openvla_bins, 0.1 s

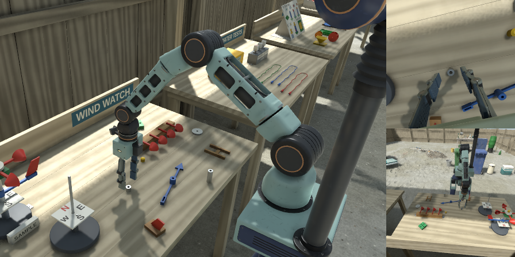R -236 183 1331, -9 85 52, 47 -42 78, 55. Base. Camera 919, 9 -85 -52

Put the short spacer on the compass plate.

128 133 131 128 128 128 73 128 128 128
